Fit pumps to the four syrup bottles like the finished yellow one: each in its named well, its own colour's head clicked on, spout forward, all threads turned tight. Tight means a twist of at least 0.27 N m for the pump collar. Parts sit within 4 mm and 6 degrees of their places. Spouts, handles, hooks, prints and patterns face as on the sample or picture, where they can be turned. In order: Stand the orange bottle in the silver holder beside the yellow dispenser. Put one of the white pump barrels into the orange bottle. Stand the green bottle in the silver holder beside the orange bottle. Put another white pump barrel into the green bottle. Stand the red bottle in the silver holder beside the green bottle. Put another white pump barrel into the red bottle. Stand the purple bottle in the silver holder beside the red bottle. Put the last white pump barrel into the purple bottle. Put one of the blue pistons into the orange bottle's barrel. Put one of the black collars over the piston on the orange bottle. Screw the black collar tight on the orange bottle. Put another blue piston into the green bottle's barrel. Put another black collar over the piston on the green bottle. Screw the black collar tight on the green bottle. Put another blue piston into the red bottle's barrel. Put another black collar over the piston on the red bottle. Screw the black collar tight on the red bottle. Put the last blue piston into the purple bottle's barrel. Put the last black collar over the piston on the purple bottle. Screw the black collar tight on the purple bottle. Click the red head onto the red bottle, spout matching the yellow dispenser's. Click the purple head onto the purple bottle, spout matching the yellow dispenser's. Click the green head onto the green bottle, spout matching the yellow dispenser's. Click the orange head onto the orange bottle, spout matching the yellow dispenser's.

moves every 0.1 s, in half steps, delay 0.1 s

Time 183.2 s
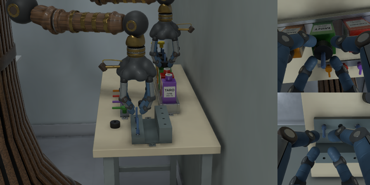C519 R494631585500600500568500573030t500476679i525500679m500525679r475500679e395551620 L524623695499600500564501423044t500532679i532500679m500468678r469500679e424542724

Lt500495500i495500500m500504500r504500500
hold
Lt500495500i495500500r504500500
Lt500495500i495500500m500504500r505500500
Lt500495500i495500500m500504500
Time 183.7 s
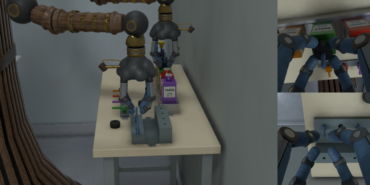C519 R494631585500600500568500573030t500476679i525500679m500525679r475500679e395551620 L524623695499600500564501423035t500527679i528500679m500471678r472500679e424542724

Lt500500499i500500499r505500501
L497500503t500497499i496500498r503500499
Lt500491496i487500494m500510495r511500495
Lt500487494i482500491m499515492r515500491
Li483500492
L497498503500518500500m500514493
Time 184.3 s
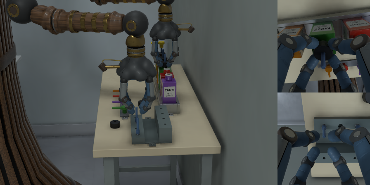C519 R493631585500600500568500573030t500476679i525500679m500525679r475500679e395551620 L524623695499600500564501423031t500524679i526500679m500474678r476500679e424542724

L497498503499556499500
L497498503499586499500i484501492r515500492
L497498503500596500500t500487494i482502491m501517492r517500491
L499498501500596500500t500486492i479502489m501519489r520500489
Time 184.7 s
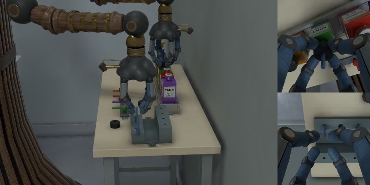C519 R494631585500600500568500573030t500476679i525500679m500525679r475500679e395551620 L524623695500600500531500405030t500524679i526499679m500474678r476500678e424543726

L499498501499596501500t500485492i478502489m501520489
L499498501499596501500
L499498501500596500500
L497498503500596500500
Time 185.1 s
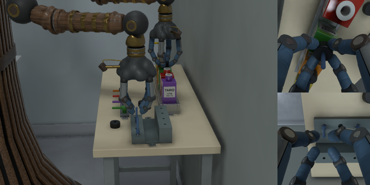C519 R494631585500600500568500573030t500476679i525500679m500525679r475500679e395551620 L524623695499600500459500409030t500524679i525499678m500474678r476500678e425543728

L497498503500596500500
L499498501499594501500
L499498501499594501500
L499498501499596499500m502520489r521499488e512496516
